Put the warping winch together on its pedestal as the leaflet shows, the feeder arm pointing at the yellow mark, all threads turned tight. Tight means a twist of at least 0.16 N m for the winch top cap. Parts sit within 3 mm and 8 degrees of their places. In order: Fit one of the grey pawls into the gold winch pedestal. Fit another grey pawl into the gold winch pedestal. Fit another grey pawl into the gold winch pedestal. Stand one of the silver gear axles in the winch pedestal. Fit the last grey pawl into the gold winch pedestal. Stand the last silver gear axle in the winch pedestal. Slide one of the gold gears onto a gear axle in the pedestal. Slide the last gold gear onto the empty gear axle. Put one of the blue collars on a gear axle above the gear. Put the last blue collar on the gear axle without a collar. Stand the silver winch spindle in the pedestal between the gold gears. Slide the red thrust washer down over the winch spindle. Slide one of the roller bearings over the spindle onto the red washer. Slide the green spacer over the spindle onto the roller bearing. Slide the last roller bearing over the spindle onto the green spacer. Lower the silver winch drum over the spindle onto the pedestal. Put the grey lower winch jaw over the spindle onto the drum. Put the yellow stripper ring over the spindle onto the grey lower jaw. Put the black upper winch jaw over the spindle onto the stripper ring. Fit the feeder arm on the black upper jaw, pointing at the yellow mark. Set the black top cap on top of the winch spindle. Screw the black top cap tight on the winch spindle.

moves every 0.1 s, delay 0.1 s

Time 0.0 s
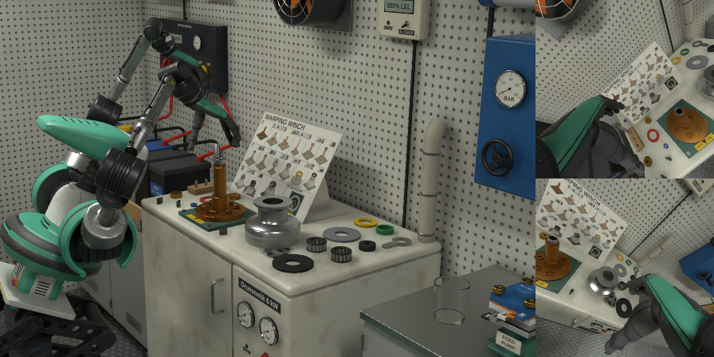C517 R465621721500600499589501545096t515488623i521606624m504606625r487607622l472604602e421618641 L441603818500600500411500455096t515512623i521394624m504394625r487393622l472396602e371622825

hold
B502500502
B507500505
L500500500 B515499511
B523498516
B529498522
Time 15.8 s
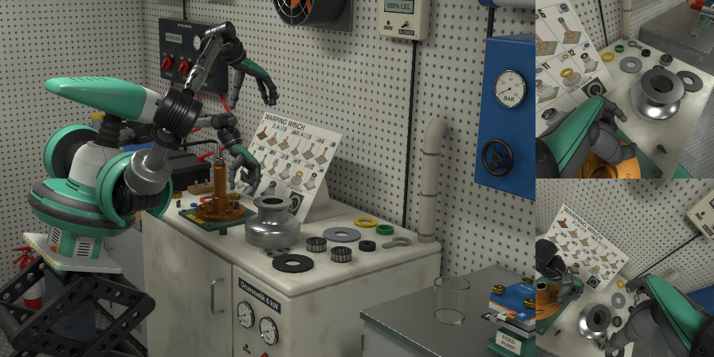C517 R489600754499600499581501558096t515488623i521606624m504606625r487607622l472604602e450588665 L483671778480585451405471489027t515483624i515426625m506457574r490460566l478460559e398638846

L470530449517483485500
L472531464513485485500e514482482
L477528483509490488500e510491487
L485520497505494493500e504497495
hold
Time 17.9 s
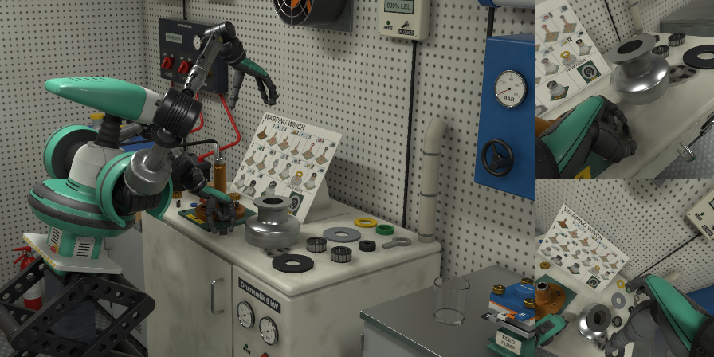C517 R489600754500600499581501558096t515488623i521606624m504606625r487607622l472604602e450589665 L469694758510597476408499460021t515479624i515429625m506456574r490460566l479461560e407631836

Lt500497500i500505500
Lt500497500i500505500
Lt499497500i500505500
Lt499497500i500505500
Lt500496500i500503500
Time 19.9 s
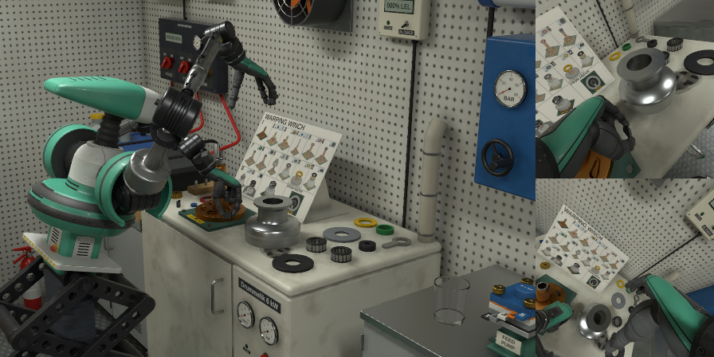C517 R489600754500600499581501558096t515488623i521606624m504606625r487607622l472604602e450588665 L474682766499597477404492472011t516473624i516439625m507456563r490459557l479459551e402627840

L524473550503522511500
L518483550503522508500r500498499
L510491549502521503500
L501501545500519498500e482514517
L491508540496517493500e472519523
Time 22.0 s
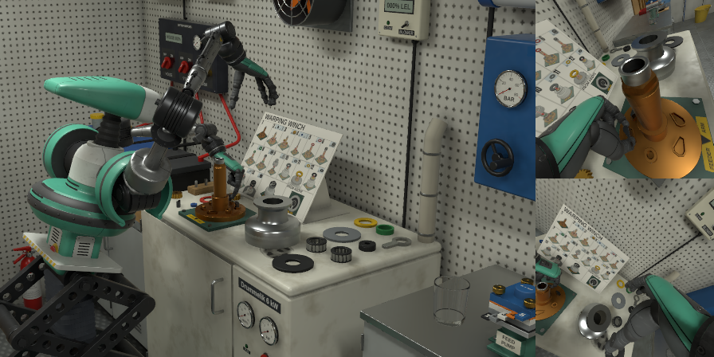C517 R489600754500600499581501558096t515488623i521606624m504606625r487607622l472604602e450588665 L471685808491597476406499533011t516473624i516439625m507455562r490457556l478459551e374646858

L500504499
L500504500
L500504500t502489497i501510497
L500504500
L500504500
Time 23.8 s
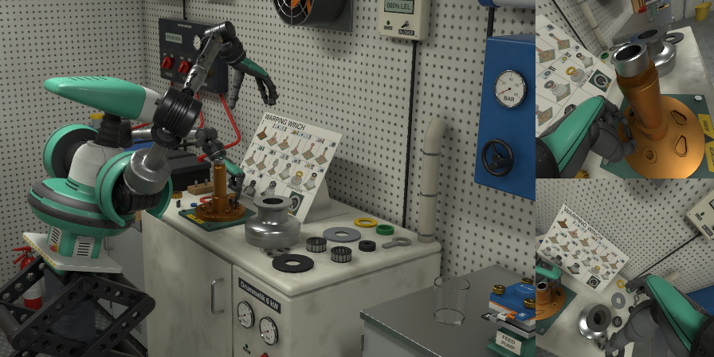C517 R489600754500600499581501558096t515488623i521606624m504606625r487607622l472604602e450588665 L471688807491597477405499533019t516478624i515433625m507456564r490457556l478459551e375647858

L497495500499505501500t499503501i500495500r500503504
L492487502498514502500m499499504r500502504l501500502
L488482506496522504500l501500502
L485483511494529506500m500500502
L481488515494532507500r500499502l500500502e517501495
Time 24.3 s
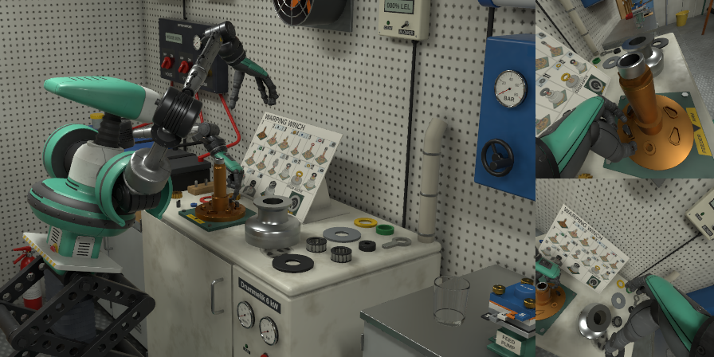C517 R489600754500600499581501558096t515488623i521606624m504606625r487607622l472604602e450588665 L468684808484596477412497548025t515481625i515426626m506456573r490461564l479461557e376648858

L477493516494534507500e518500494
L473496515496534506500
L469498513496535506500
L465501511497535506500
L462504508497535505500
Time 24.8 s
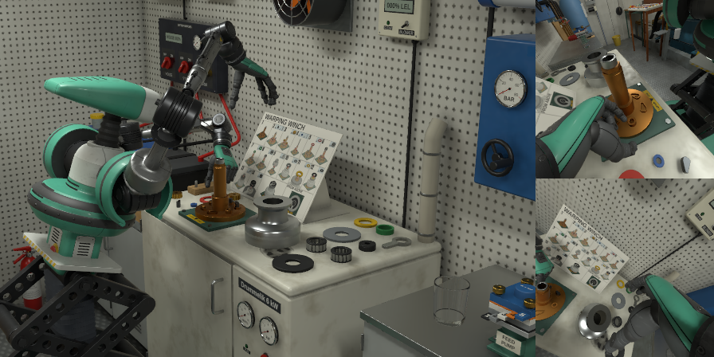C517 R489600754500600499581501558096t515488623i521606624m504606625r487607622l472604602e450588665 L455680816463591484452496588025t515481625i515425626m506457574r490460566l478461559e383649855

L458508506497535505500e500504500
L455510504498535505500e496502502
L458512503499532505500e494497503
L466514503499526504500e494494503
L477512502499517503500e496494502
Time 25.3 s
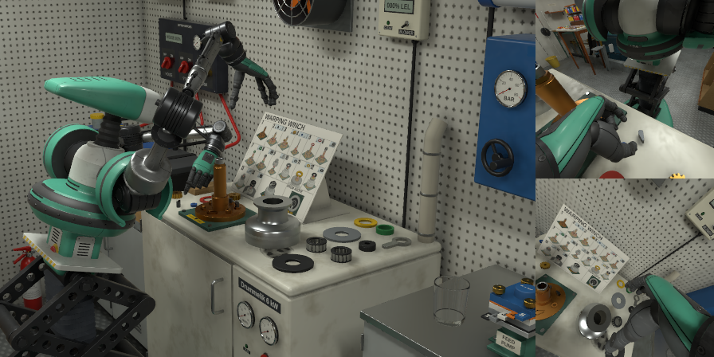C517 R489600754499600499581501558096t515488623i521606624m504606625r487607622l472604602e450589665 L435684820453588505509499600025t515481625i515425626m506457574r490460566l478461559e383650855

L488506501500508502500
hold
L500500500
hold
L500502500
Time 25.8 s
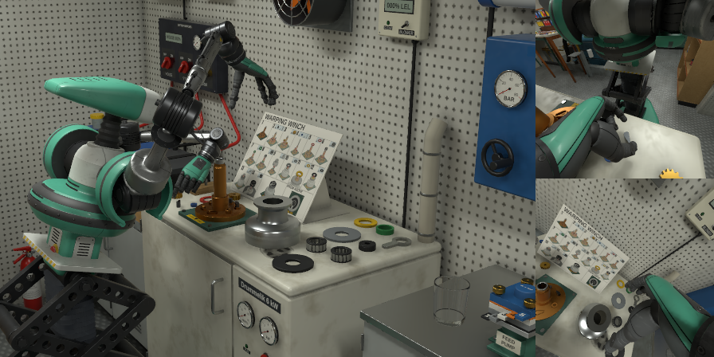C517 R489600754500600499581501558096t515488623i521606624m504606625r487607622l472604602e450589665 L429687821451587512525500597025t515481625i515425626m506457574r490460566l478461559e382649856

L500508501e500497500
L501514502500499500500e500495500
L502517502500498500500e500498500
L501517501
L500511500
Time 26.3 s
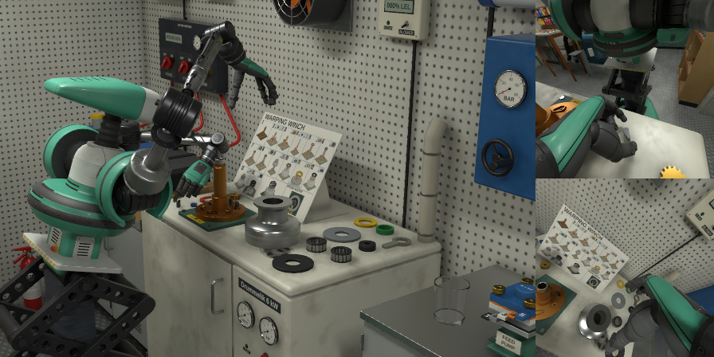C517 R489600754500600499581501558096t515488623i521606624m504606625r487607622l472604602e450588665 L429691821451586512523500597025t515481625i515425625m506457574r490460566l478461559e382648856

L500504500
hold
Lt500496500i500503500
Lt500494500i500505500
Lt500494500i500505500
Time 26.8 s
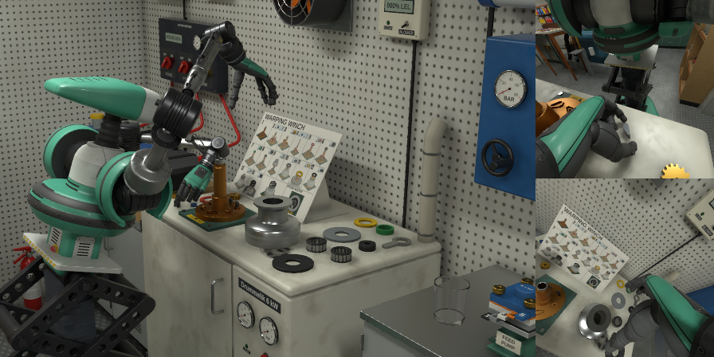C517 R489600754500600499581501558096t515488623i521606624m504606625r487607622l472604602e450589665 L429694821451586511523500597024t515480625i515426626m506457574r490460566l478461559e382649856

Lt500494500i500505500
Lt500495500i500505500
Lt500494500i500505500
Lt500495500i500505500
Lt500499499i500502499
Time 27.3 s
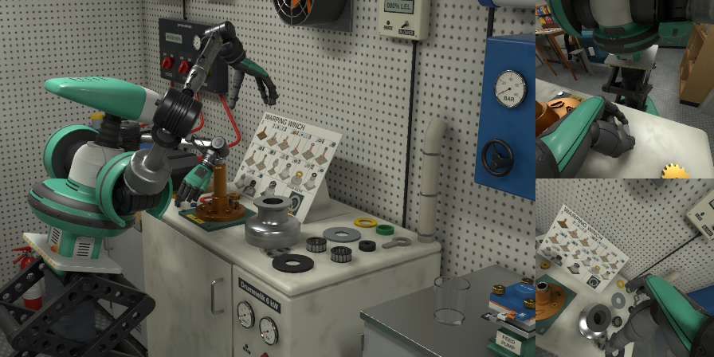C517 R489600754500600499581501558096t515488623i521606624m504606625r487607622l472604602e450589665 L429694821451586511523500597011t515471625i516434626m506457574r490460566l478461559e382649856

Lt500495498i500506498m500500499
Lt500490497i501510497m500500497r500500497l501499498
Lt501487496i502511497
Lt501488497i502511497m500500497r500500497l501500497
Lm500500497r500500497l500500498
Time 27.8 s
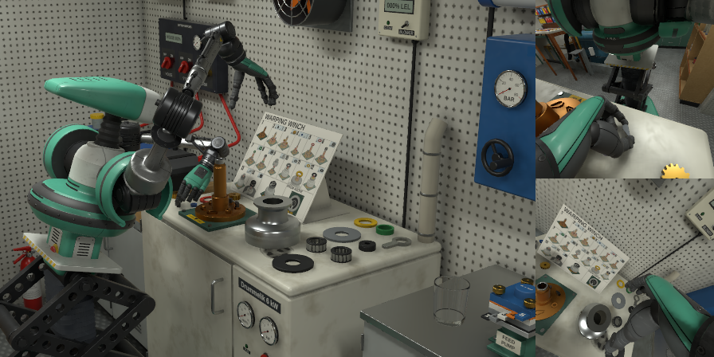C517 R489600754500600499581501558096t515488623i521606624m504606625r487607622l472604602e450589665 L429694821451586511523500597009t515470624i516435625m507456572r490460563l479460558e382649856

Lm500500497l500500498
Lm500500497r500500497l500500498
hold
L499494499500501500500m500500497r500499497l500499498
L498485496500503499500
L498479493501508498500i501511497m500500497l500499498
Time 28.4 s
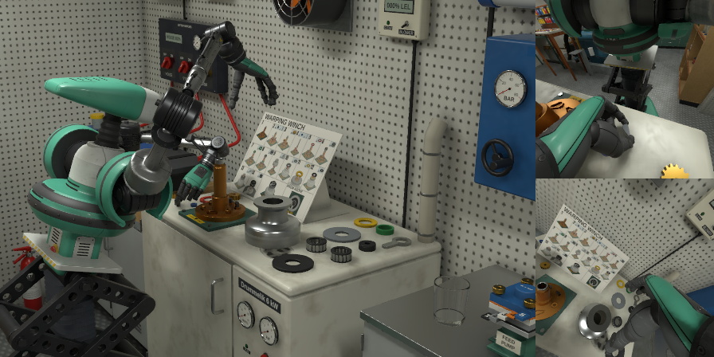C517 R489600754500600499581501558096t515488623i521606624m504606625r487607622l472604602e450589665 L429693821451586512524500597009t515470624i516435625m507456566r490460558l479460553e382649856

L498481492501515497500r499499498l500499498e509483496
L497486492500523496500e512475494
L497490494499529494500m500499498r500499499e513468492
L497494495499533494500e511467491
L498495497498534493500r500498499e509463489
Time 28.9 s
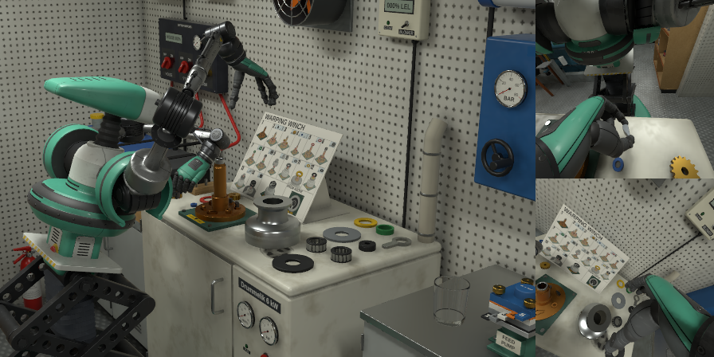C517 R489600754499600499581501558096t515488623i521606624m504606625r487607622l472604602e450588665 L429686818465590527556497583009t515470624i515435625m507456563r490458556l478458551e385639854

L498496497498534494500e507464488
L499496497497534494500e505463487
L500498495497534496500e505464484
L501498495497534497500e503468485
L502498494497534498500e504474485
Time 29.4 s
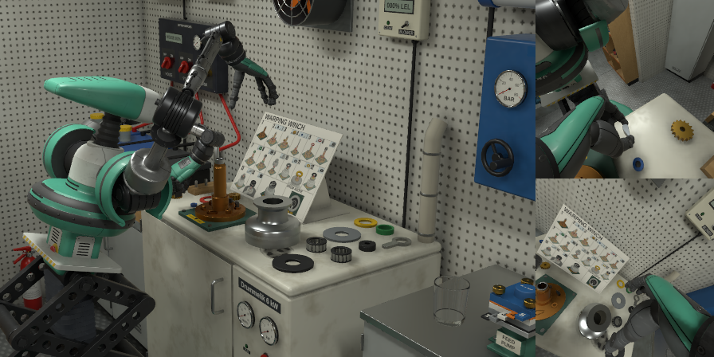C517 R489600754500600499581501558096t515488623i521606624m504606625r487607622l472604602e450588665 L429684817493593535592493538009t515470624i515435625m507455562r490457555l478458551e389621847

L504497492498534499500e505473482
L506497490500534500500e508476480
L509497488501535501500e509482482
L511497486503535501500e511490485
L512497485504534500500e512493485
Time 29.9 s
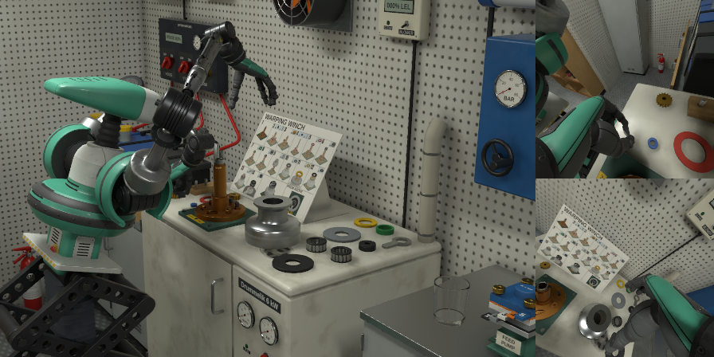C517 R489600754499600499581501558096t515488623i521606624m504606625r487607622l472604602e450589665 L433683812514594532598493479009t515470624i515435625m507455562r490457555l478458551e392609839

L513497483506533500500e512493485
L515497482506534499500e511492484
L517498481507534499500e510492485
L518498481506534498500e507492486
L518500481506533497500e506494488
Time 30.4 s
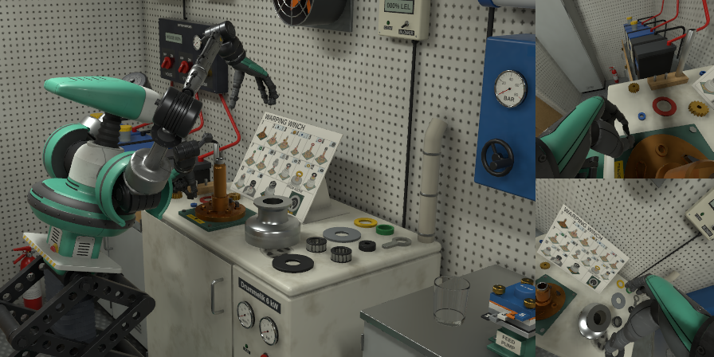C517 R489600754500600499581501558096t515488623i521606624m504606625r487607622l472604602e450588665 L441682803533590528569497428009t515470624i515435625m507455562r490457555l478458551e397605831

L519500481505532496500e503494491
L517501483503527496500
L514503485502521497500
L509503490501514499500
L504502495
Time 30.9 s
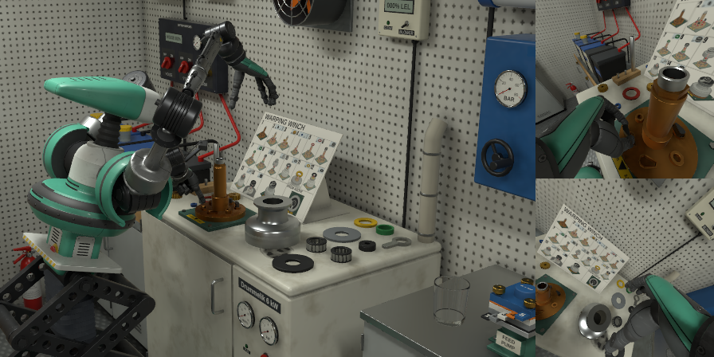C517 R489600754500600499581501558096t515488623i521606624m504606625r487607622l472604602e450588665 L450683794547587515529500404009t515470624i515435625m507455562r490457555l478458551e399603827

hold
hold
L500500500500500499500
hold
hold
L501501501
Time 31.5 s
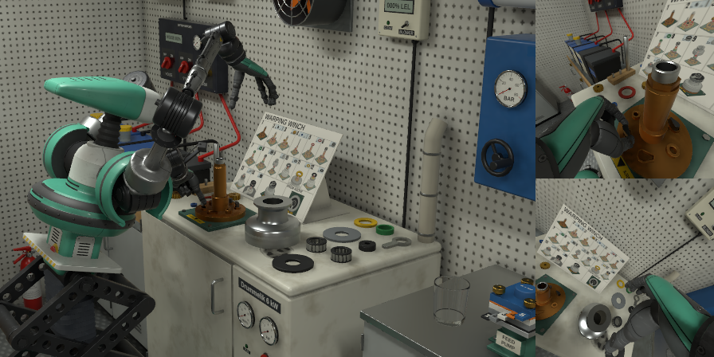C517 R489600754500600499581501558096t515488623i521606624m504606625r487607622l472604602e450588665 L451683794548587513526500403009t515470624i515435625m507455562r490457555l478458551e400604826

L501502501499500499500
L502503500499501499500
L501503500
L501504500
L500504500
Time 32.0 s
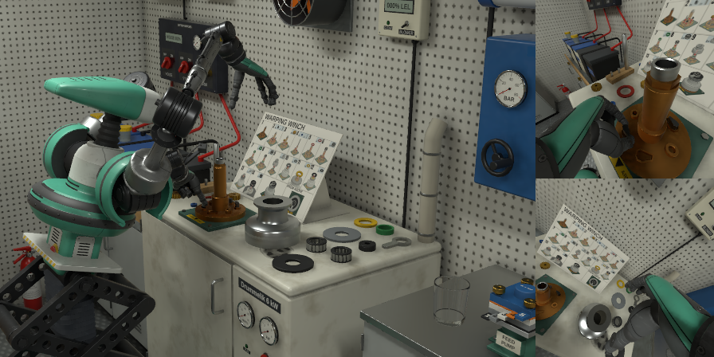C517 R489600754500600499581501558096t515488623i521606624m504606625r487607622l472604602e450588665 L452685794549586512525499403009t515470624i515435625m507455562r490457555l478458551e400604827

L500504500
L499504500
L500504500
L500503500
hold
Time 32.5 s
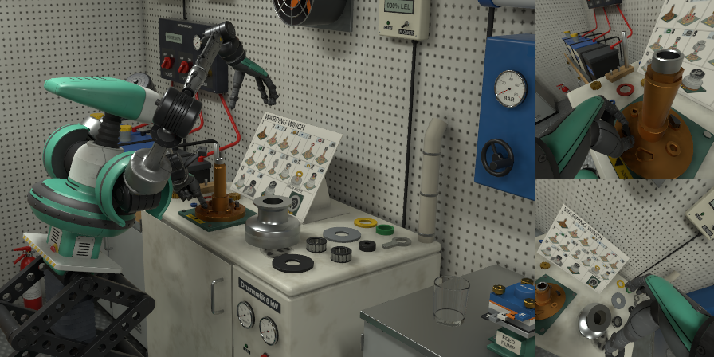C517 R489600754500600499581501558096t515488623i521606624m504606625r487607622l472604602e450588665 L452687794549586512525499403009t515470624i515435625m507455562r490457555l478458551e401605827

hold
hold
L500500500t500495499i501506499
Lt499500500i500501500
Lt500501500i500499500
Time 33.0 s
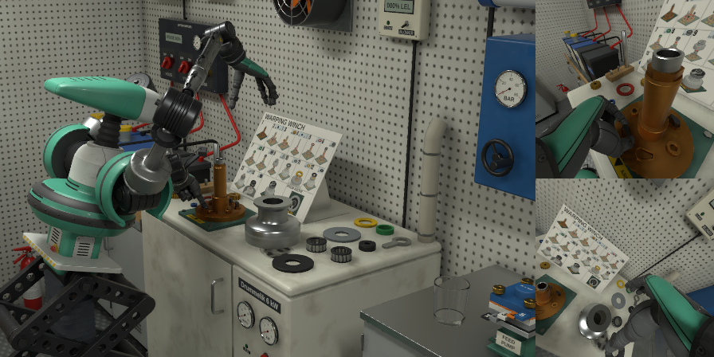C517 R489600754500600499581501558096t515488623i521606624m504606625r487607622l472604602e450588665 L452687794549586512525499403010t515470624i515435625m507455562r490457555l478458551e401605827

Lt500501500i500498500
Lt500502500i500498500
Lt500503500i500497500
Lt500505500i500496500m500501504r500502504l500501503
Li500497500m500501506r500501503
Lm500500506r500502506l501502506
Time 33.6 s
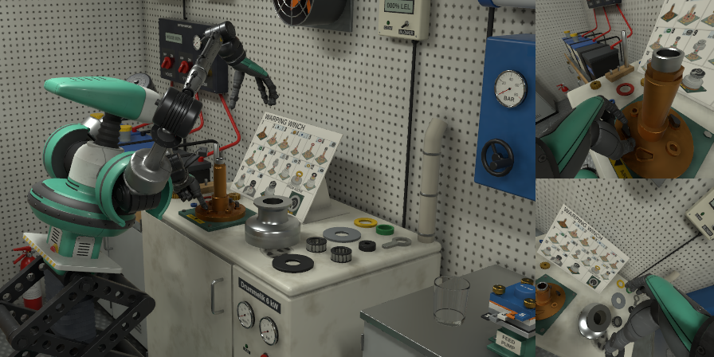C517 R489600754500600499581501558096t515488623i521606624m504606625r487607622l472604602e450588665 L452687794549586512525499403018t515475625i515430625m507456565r490458558l478459553e401605827

Lm500500506r500501504
L497496499500495500500m499500506l500500503
L493489498499487501500m500501504r500500502l500500502
L490485500496478502500t501495500i500505500m500500502r500501504l500500502
L489485504494472502500m500500501e499499500
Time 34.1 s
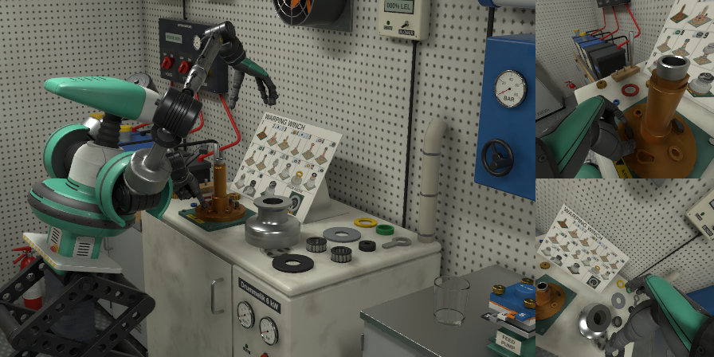C517 R489600754500600499581501558096t515488623i521606624m504606625r487607622l472604602e450588665 L450685794547587516536498407019t515477625i515429625m506457573r490459563l478460558e402605826

L489488510492468502500t500499500i500503500r500500502e496500505
L491490514491467500500t500495499i500505499e493502510
L492492517491467499500t500499500i500502500e491505515
L493494518492467498500t500496499i500504499e490505515
L494495519492467497500t500501500i500499500e488505516
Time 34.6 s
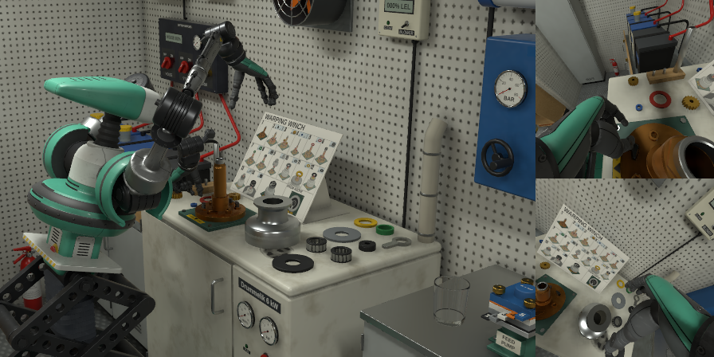C517 R489600754500600499581501558096t515488623i521606624m504606625r487607622l472604602e450588665 L445679800534590526579487440010t515471624i515435625m506457574r490460566l478461559e400606829

L495496519492467496500e487505516
L496496520493467496500e486505516
L497497520494467496500e486505515
L497497520495467496500e486506515
L498497520495467495500e485505514
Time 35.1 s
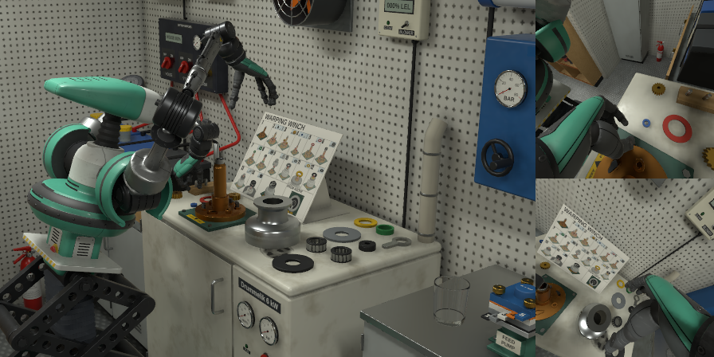C517 R489600754500600499581501558096t515488623i521606624m504606625r487607622l472604602e450589665 L442678810523592532597477495011t515471624i516435625m506457574r490460566l478461559e393608837

L498497520496467496500e484504513
L499497520496467496500e485505512
L499497521496467497500e484505512
L500497521496467497500e483505512
L499498521496467497500e483506512
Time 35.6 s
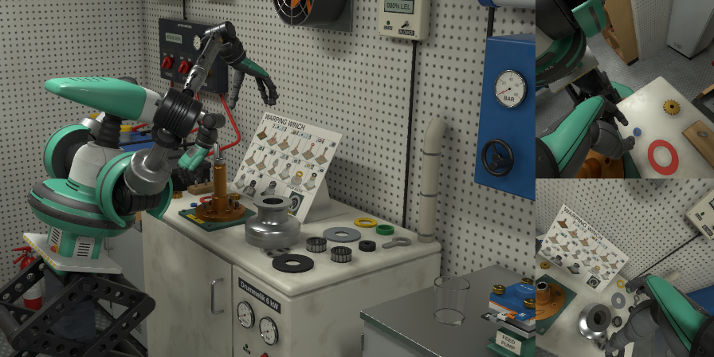C517 R489600754499600499581501558096t515488623i521606624m504606625r487607622l472604602e450589665 L441677821510593535582473550011t515471624i516435625m506457574r490460566l478461559e386611844

L500499521496467497500e483507512
L499499521496466498500e483507511
L500500522495466498500e482508511
L500500522495467497500
L499500522495467497500e476515514
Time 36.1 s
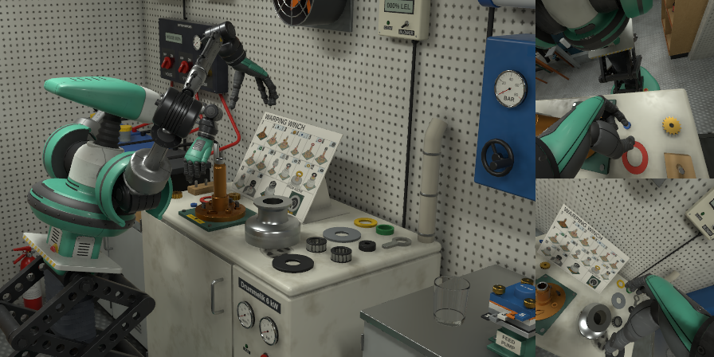C517 R489600754499600499581501558096t515488623i521606624m504606625r487607622l472604602e450588665 L441676831494596528539476589011t515471624i516435625m506457574r490460566l478461559e377614849

L498500522495467496500
L499501522494467496500
L499502522494468495500
L498504522494468495500e468519510
L497504523495467494500e465518508
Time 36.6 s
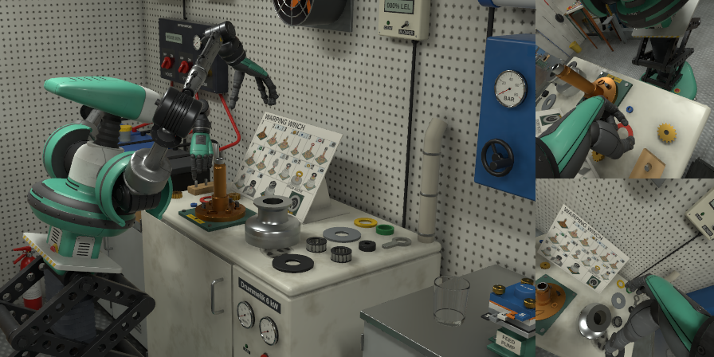C517 R489600754499600499581501558096t515488623i521606624m504606625r487607622l472604602e450588665 L440677842489598513482485597011t515471624i516435625m506457574r490460566l478461559e364621856

L497505523495467494500
L498505522496467493500
L498507522497468492500
L498508521498470493500
L499509519499475494500
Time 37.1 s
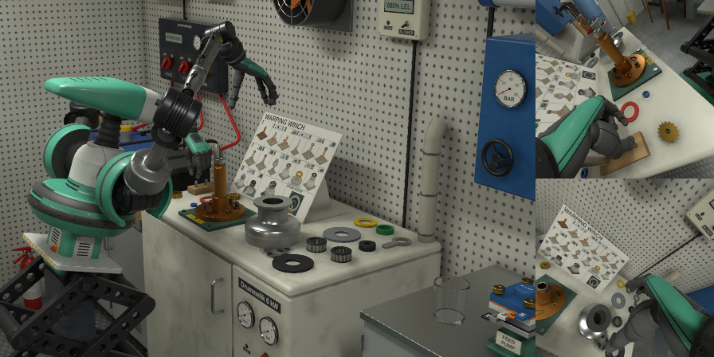C517 R489600754500600499581501558096t515488623i521606624m504606625r487607622l472604602e450588665 L439680852496600501431497573011t515472624i516435625m506457574r490460566l478461559e347630858

L501507513500482496500e484506498
L501504506e492499498
Le497498499
hold
hold
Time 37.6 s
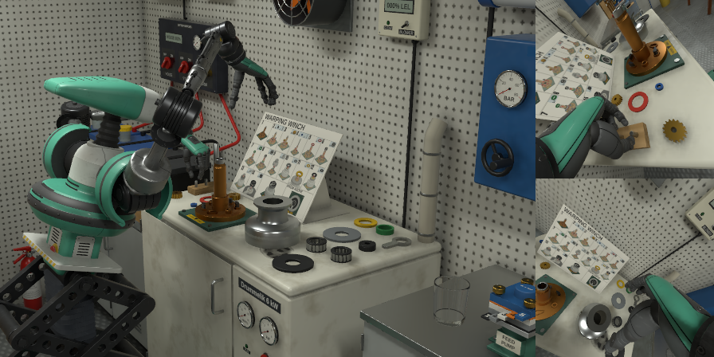C517 R489600754500600499581501558096t515488623i521606624m504606625r487607622l472604602e450588665 L440683857500600500418500557011t515472624i516435625m506457574r490460566l478461559e340632858

L499505501
L498511502
L498515502
L499513501
L500508500
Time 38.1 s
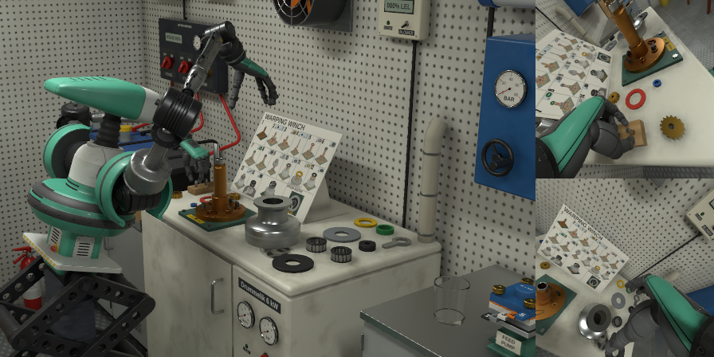C517 R489600754500600499581501558096t515488623i521606624m504606625r487607622l472604602e450588665 L439687857500600500418500557011t515472624i516435625m506457574r490460566l478461559e339634858

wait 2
Lt500498500i500501500
Lt500496500i500503500
Li500504500
Lt500497500
Lt500497500i500504500
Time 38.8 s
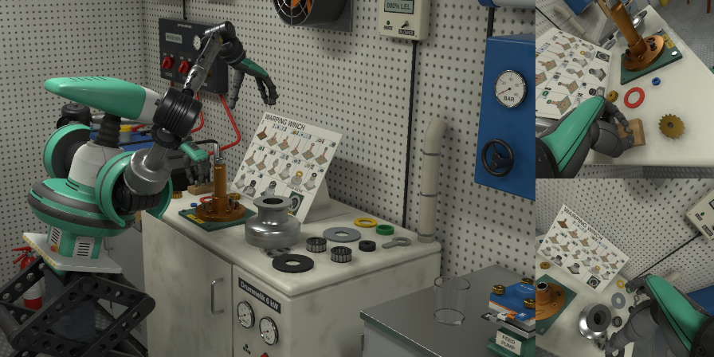C517 R489600754500600499581501558096t515488623i521606624m504606625r487607622l472604602e450588665 L439689857500600500418500557007t515468624i516437625m506457574r490460566l478461559e339634858

Lt500497500i500504500
Lt499497500i500504500
Lt500497500i501504500
Lt500496500i500499500
Lt500498499i500503499
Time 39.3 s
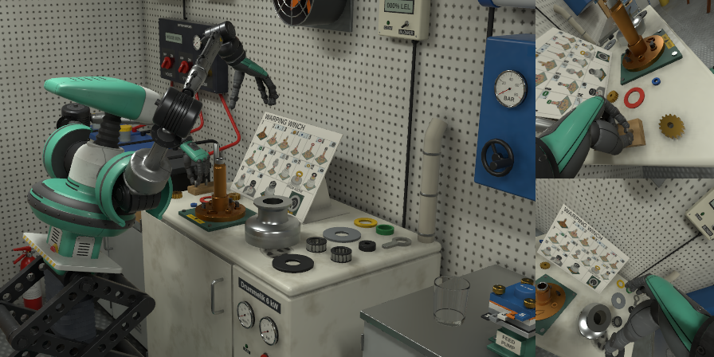C517 R489600754500600499581501558096t515488623i521606624m504606625r487607622l472604602e450588665 L439689857500600500418500557000t515465624i516442626m506457574r490460566l478461559e339634858

Lt501494498i501509497m500500498r500500498l501500499
Lt501489496i502514495m500500497r500500497l501500497
Lt501488496i502514495m500500497r500500497
Lt501487495m500500497r500500497l501500497
Lm500500497r500500497
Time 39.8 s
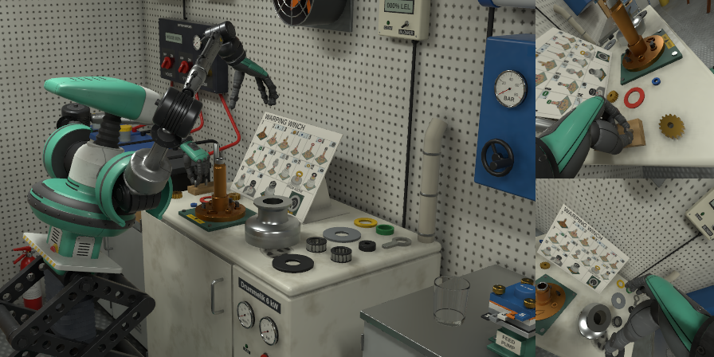C517 R489600754500600499581501558096t515488623i521606624m504606625r487607622l472604602e450588665 L439689857500600500418500557000t515463624i516444625m506457571r490460563l479460557e339634858

Lm500500497r500500497l500500498
Lt501488496m500500497r500500497l500500498
hold
L499493500m500500497r500499497l500499498
L499483500
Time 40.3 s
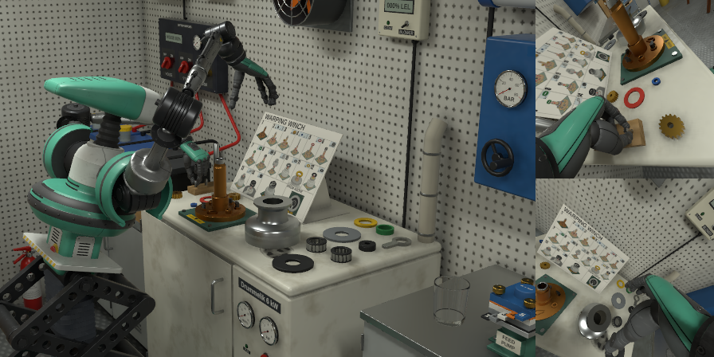C517 R489600754500600499581501558096t515488623i521606624m504606625r487607622l472604602e450588665 L439689857500600500418500557000t515463624i516443625m506456567r491460559l479460554e339634858

L502476496500497500500t502488496m500500497l500499498
L507478489500493500500m500499498r499499499
L513482476500486500500
L517486462499479499500
L519488451499473499500m500500499r500498499l500499500
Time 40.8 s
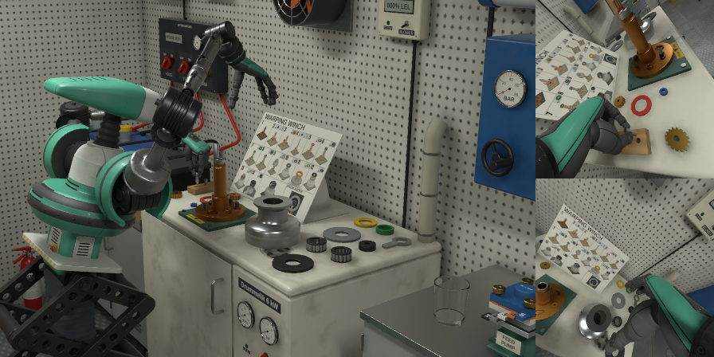C517 R489600754500600499581501558096t515488623i521606624m504606625r487607622l472604602e450588665 L442680853500600500413500549000t515463624i516444625m507455564r490459557l478459551e339632857

L520490446500470499500
L521491443500468499500e522478498
L521493442499467500500e535476498
L521495444499467500500e547473495
L519497448499469500500
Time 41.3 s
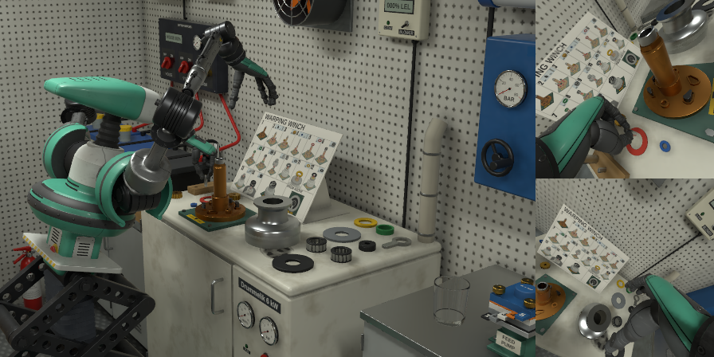C517 R489600754500600499581501558096t515488623i521606624m504606625r487607622l472604602e450588665 L451675827501600501400501501000t515463624i516444625m507455563r490457556l478458551e347623856

L515499454499472500500
L509503465499478500500
L504505478500484500500
hold
L500501498
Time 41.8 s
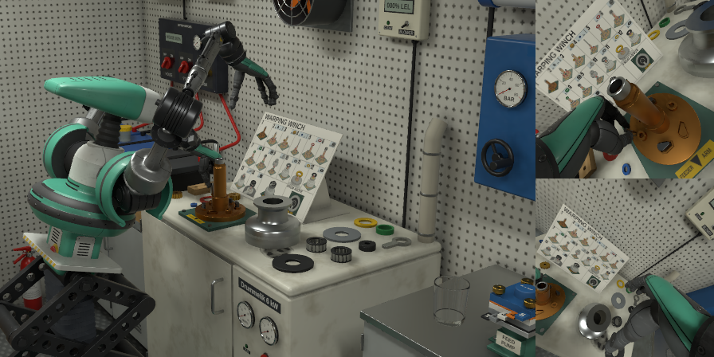C517 R489600754500600499581501558096t515488623i521606624m504606625r487607622l472604602e450588665 L458676807500600501409500460000t515463624i516444625m507455563r490457556l478458551e369611850

hold
hold
hold
L500501499
L499503499
L499505499501500500500
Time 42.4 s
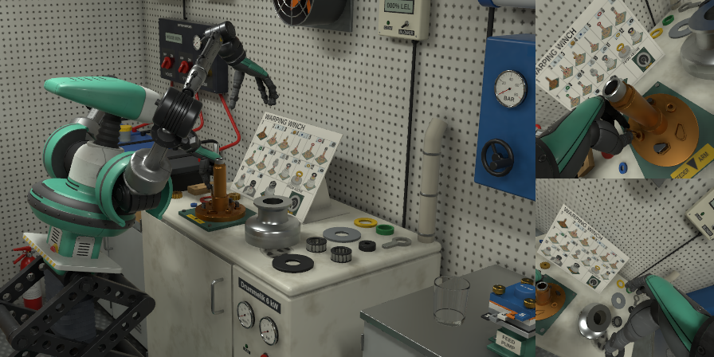C517 R489600754500600499581501558096t515488623i521606624m504606625r487607622l472604602e450588665 L458676806500600501409500458000t515463624i516444625m507455563r490457556l478458551e370611849

L499505499
L500505499502500500500
L500505499
L500505500
L499505500501499500500
